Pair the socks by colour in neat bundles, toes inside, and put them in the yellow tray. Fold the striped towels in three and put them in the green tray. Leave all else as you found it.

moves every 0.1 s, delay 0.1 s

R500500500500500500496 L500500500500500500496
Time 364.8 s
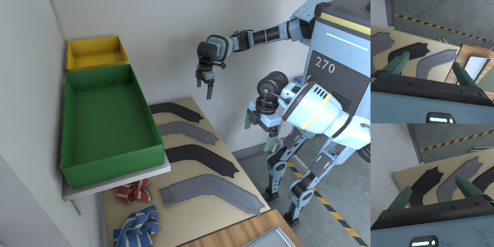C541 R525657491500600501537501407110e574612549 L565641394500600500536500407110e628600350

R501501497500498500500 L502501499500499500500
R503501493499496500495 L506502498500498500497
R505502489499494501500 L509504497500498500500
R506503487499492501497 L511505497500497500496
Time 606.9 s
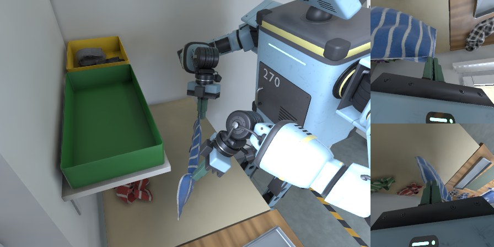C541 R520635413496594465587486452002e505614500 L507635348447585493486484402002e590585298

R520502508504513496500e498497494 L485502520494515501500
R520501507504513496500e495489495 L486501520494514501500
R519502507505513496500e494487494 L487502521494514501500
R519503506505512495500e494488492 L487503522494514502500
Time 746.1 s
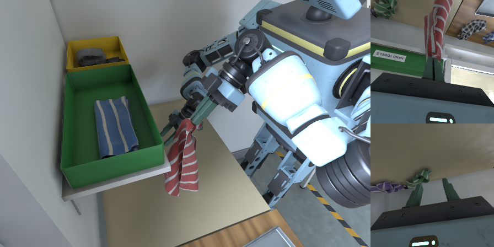C541 R482669415434570471539500408050e513625507 L506592358440577476537500407002e575577307

R527486479498494505500e500505488
R529486477497493506500e501507486
R529483476497492507500e501505485
R528484477498492506500e500505484
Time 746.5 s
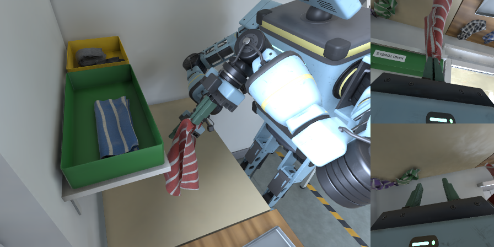C541 R494663406432563462548499412050e513627501 L506592358440577476537500407002e575577307

R525483477497492505500e500504483
R522482477497493505500e499503483
R520480477497493505500e499501482
R520479477496493504500e498499482
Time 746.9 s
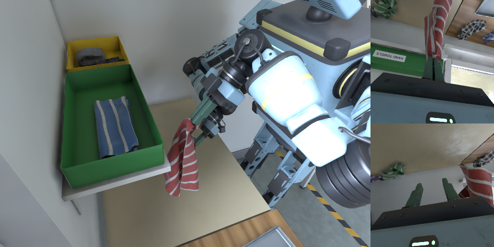C541 R505655396432555452558500419050e513628493 L506592358440577476537500407002e575577307

R520477476496492504500
R519476476496492505500
R517477478497493505500
R515479481497494504500
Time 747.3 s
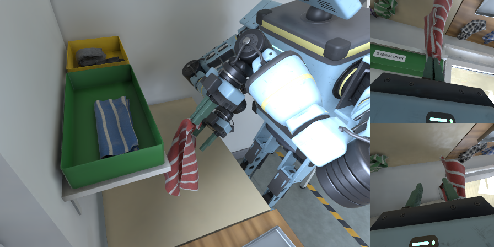C541 R514645386435548441567499426050e512627484 L506592358440577476537500407002e575577307

R513481483497495503500e497494485
R509487488498496502500
R506492492499497501500
R503496496
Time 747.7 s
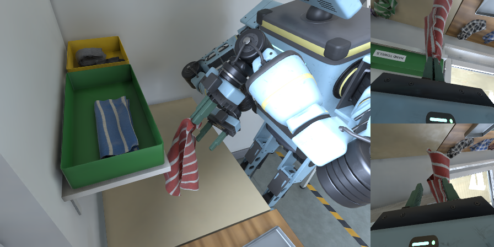C541 R519638380438543435572500431050e512626479 L506592358440577476537500407002e575577307

hold
hold
hold
R497499493499505501497
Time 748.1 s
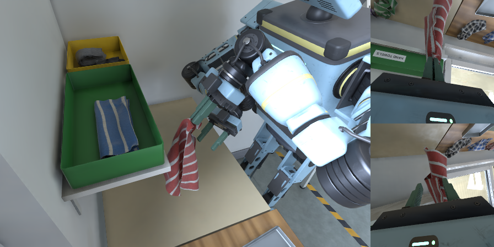C541 R519637379438543434573500431050e512626479 L506592358440577476537500407002e575577307

R494497486499511502500
R492496481499514502496
R491495479498515502493
R490496481498513502500
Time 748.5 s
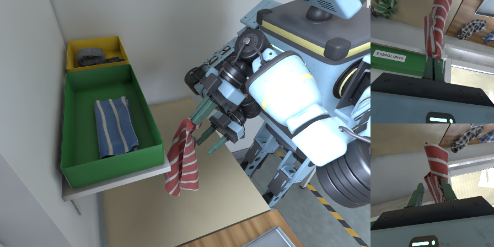C541 R516635371425539446558500419040e517628465 L506592358440577476537500407002e575577307

R489498484499509501500e506496476
R487501488 L500500500
R485504490500501500500
R484506491
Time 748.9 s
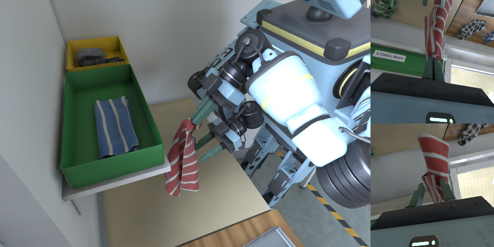C541 R511636365420538453551500414040e519626458 L506592358440577476537500407002e575577307

R485507492500500500497
R488506494500500500497
R492505496
hold
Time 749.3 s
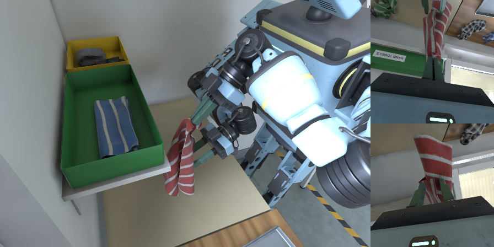C541 R505638362420538453551500414037e519626458 L506592358440577476537500407002e575577307

R499501500
hold
hold
hold
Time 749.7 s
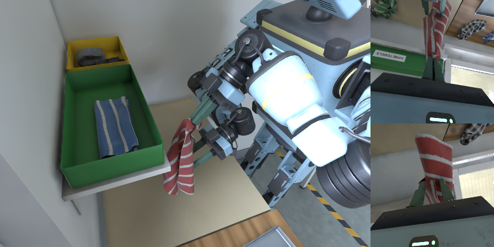C541 R505639362420538453551500414037e519626458 L506592358440577476537500407002e575577307

hold
hold
hold
hold
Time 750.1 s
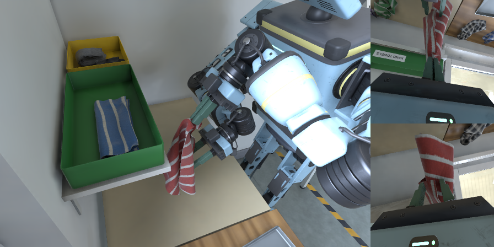C541 R505639362420538453551500414037e519626458 L506592358440577476537500407002e575577307

hold
hold
hold
hold
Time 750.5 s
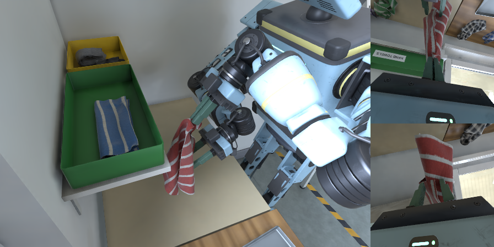C541 R505639362420538453551500414037e519626458 L506592358440577476537500407002e575577307

hold
hold
hold
hold
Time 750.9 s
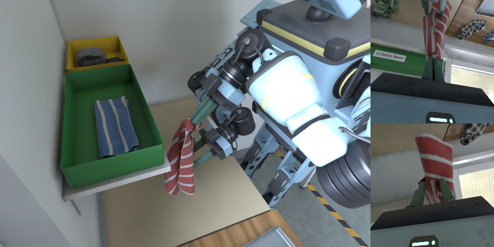C541 R505639362420538453551500414037e519626458 L506592358440577476537500407002e575577307

hold
hold
hold
hold
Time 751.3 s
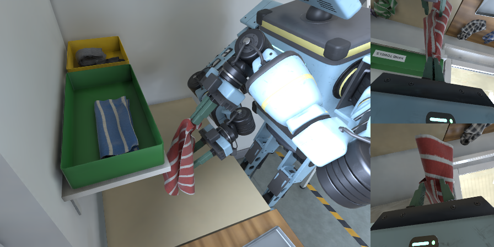C541 R505639362420538453551500414037e519626458 L506592358440577476537500407002e575577307

hold
hold
hold
hold
hold
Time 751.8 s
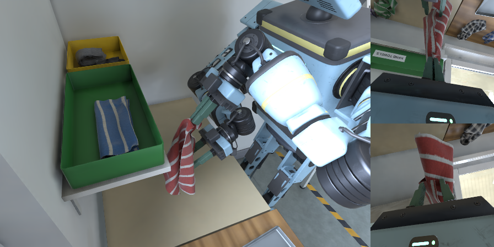C541 R505639362420538453551500414037e519626458 L506592358440577476537500407002e575577307

hold
hold
hold
R499501498500500500494
R498501496500500500487
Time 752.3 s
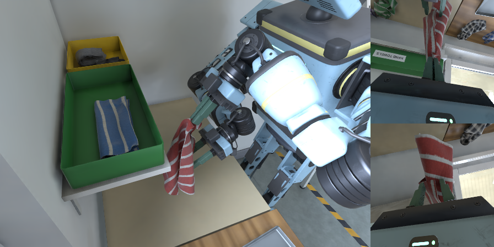C541 R505639362420538453551500414031e519626458 L506592358440577476537500407002e575577307

R498501496
R498501497
hold
hold
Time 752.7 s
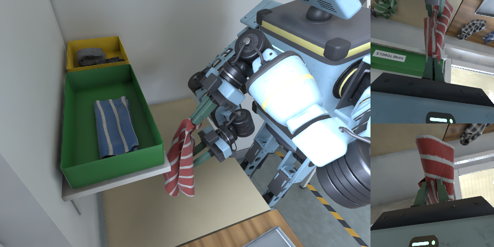C541 R504639360420538453551500414024e519626457 L506592358440577476537500407002e575577307

R500500500500500500490
R500500500500500500490
hold
hold
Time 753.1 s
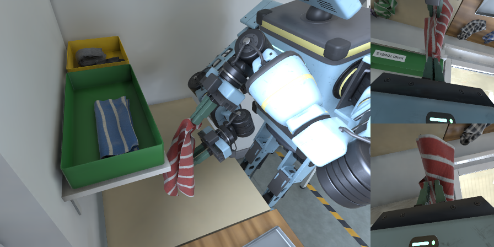C541 R504639360420538453551500414014e519626457 L506592358440577476537500407002e575577307

R500500500500500500495
hold
hold
hold
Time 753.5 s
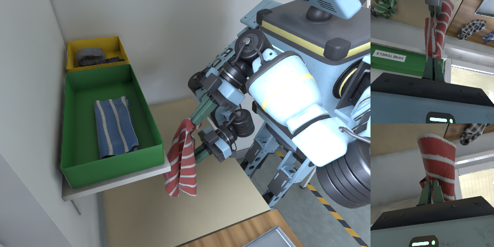C541 R504639360420538453551500414008e519626457 L506592358440577476537500407002e575577307

R500500500500500500495
hold
hold
hold
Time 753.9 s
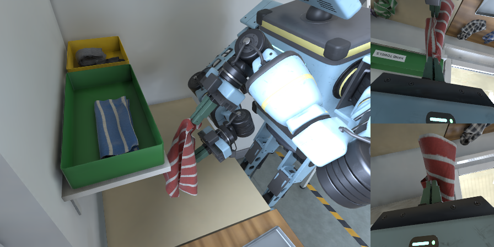C541 R504639360420538453551500414002e519626457 L506592358440577476537500407002e575577307

hold
hold
hold
hold
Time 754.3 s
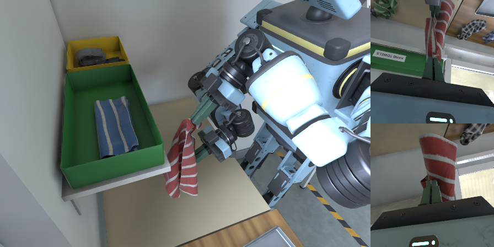C541 R504639360420538453551500414002e519626457 L506592358440577476537500407002e575577307

hold
hold
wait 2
R497501506503498501500e493495506 L500502500
R494501513507496501500 L499504500
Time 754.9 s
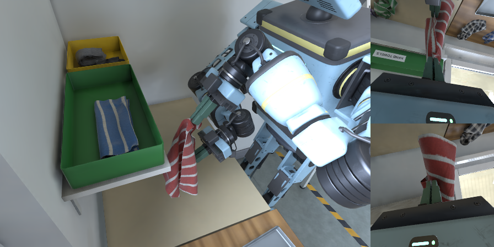C541 R504639361421538452551500414002e518625458 L506592358440577476537500407002e575577307

R492501517510495501500 L498506500499499501500
R492500519510495502500 L498506500
R491500520511494502500 L499507500
R491499521513493502500e485486521 L499508500500500501500
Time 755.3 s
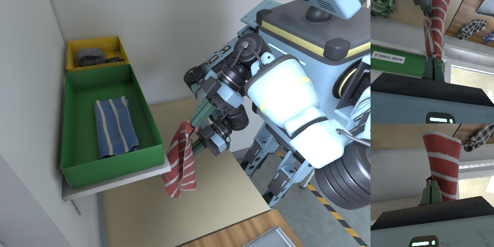C541 R500640368423542452558514419002e512622466 L506595358440576475537500407002e575579307

R490497522514493502500e485482521 L498509500
R490496522514492502500e486482521 L498509500500500501500
R490494522515492502500 L498509499499500501500
R490493523516492502500 L498510499499500501500
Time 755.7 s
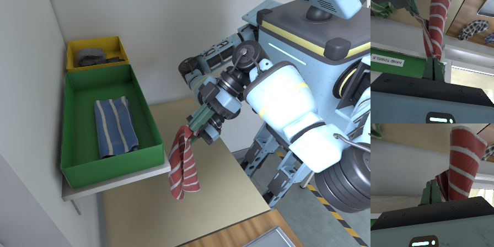C541 R496638378427549453566532432002e506614476 L505599358438575475537500407002e576581307

R490490522516492502500 L498509500
R490489520516492502500 L497509500500500501500
R491487519516492503500 L497510500500500502500
R492486518516491503500e491473514 L498510500
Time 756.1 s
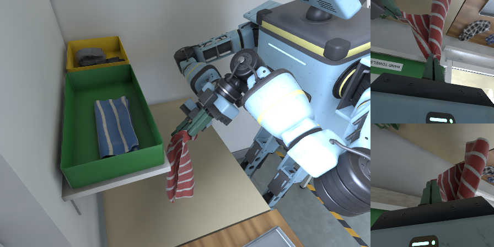C541 R491634387430557457571549450002e501605483 L504603357437574475537500407002e576584307

R493486516516491502500e492472512 L498510500500500501500
R493485515516492502500 L498509500499500501500
R494485513515492502500 L498509499499500501500
R495484511514492502500 L498509500
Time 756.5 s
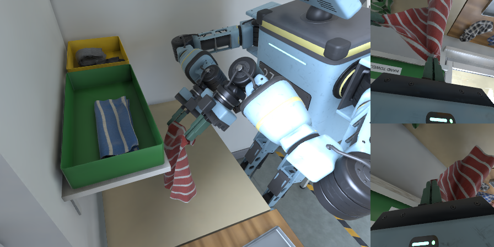C541 R488627394433564463574562473002e498594487 L503607357436572474537499407002e577586306

R496484509514493502500 L498509500500500501500
R496484507513494502500 L498508500
R497485505512494502500 L499507499500500501500
R498486504511494502500 L499506499
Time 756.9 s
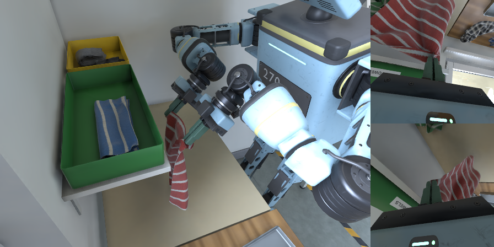C541 R486620398434569469573568495002e497585488 L502611357435571474537500407002e577589306

R498488503509495502500 L499505500
R498489502508496501500 L499505500500500501500
R499494501 L499503500
R500498500501499500500
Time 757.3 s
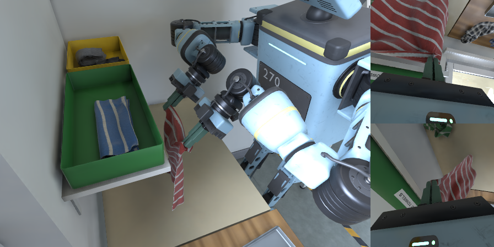C541 R485615399434571474571569509002e497580487 L501614357434571474537500407002e578590306

hold
hold
L500500500
hold
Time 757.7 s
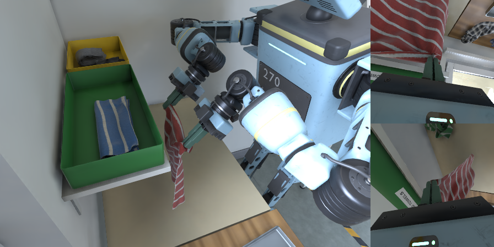C541 R485615399435571473571569509002e497580487 L501613357434571474537500407002e577590306

hold
hold
hold
hold
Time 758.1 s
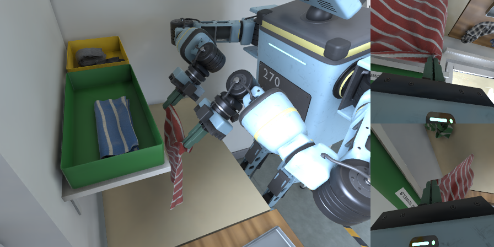C541 R485615399435571473571569509002e497580487 L501613357434571474537500407002e577590306

hold
hold
hold
hold
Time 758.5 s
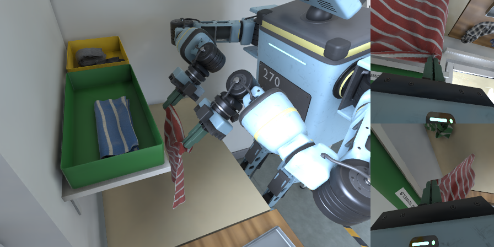C541 R485615399435571473571569509002e497580487 L501613357434571474537500407002e577590306

hold
hold
hold
hold
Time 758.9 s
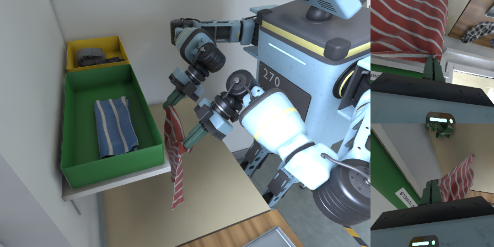C541 R485615399435571473571569509002e497580487 L501613357434571474537500407002e577590306

R496504499502499501500 L497504498
R493509499503497501500 L494509496
R493514498504496501500 L494514495e501503499
R495516499504496501500e500502501 L496516497e502504499
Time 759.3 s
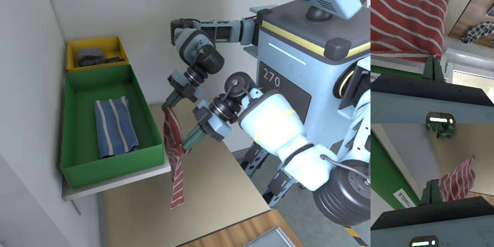C541 R483618399435571474570570513002e497582487 L500616356434571474537500407002e578591306

R502519501503497499500 L502518500500499498500
R509520504503499496500 L510520503501500497500
R517526507503500493500 L518525506502500495500
R522527508502500493500 L522527508502500493500
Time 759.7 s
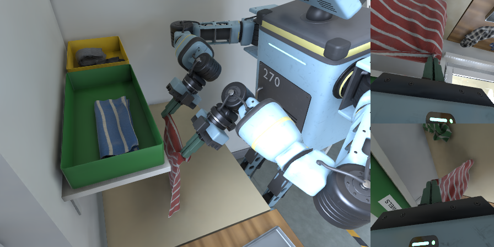C541 R485627400438575475572566519002e497585487 L502625357437573475537500407002e580595306

R524527509502500494500 L525527509503500492500
R524527509503500494500 L525527509503499492500
R523525508503500493500 L523525508503499492500e504509500
R522524508503500493500 L522524508503500492500e504507500
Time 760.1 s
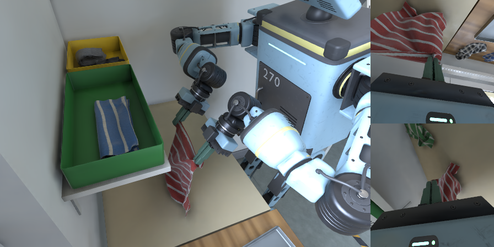C541 R496639404446581478578558522002e498592487 L512637361445581478537500407002e582601306

R521523508502500493500 L522523508502500493500
R521523508502500493500 L521522507502500493500
R521523508503500492500e501510500 L521522508503500493500
R521522507503500492500 L521522508503500493500
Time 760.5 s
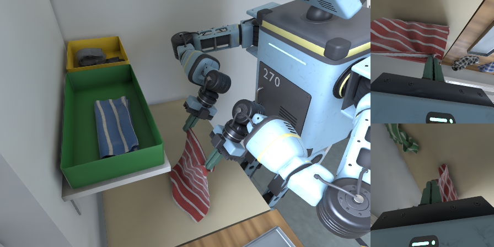C541 R505649408454587482584549523002e499597488 L521647364454587482537500407002e584605306

R521522507503499493500 L522522507502500493500
R521521508502499493500 L521521507502500493500
R521522508502500493500 L521522508503500493500
R520523507503500493500 L521523508503500493500e505509501
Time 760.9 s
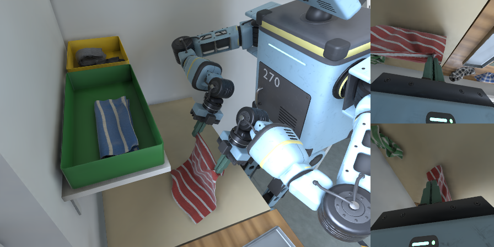C541 R514658412464592485589538526002e500603488 L531657368464592485537500407002e586611307

R520524507503500493500 L521523507502499493500e505508502
R520524507503500493500 L520523507502499493500
R520523507502500493500 L520523508503500493500
R520524508502500493500 L520523508503500493500
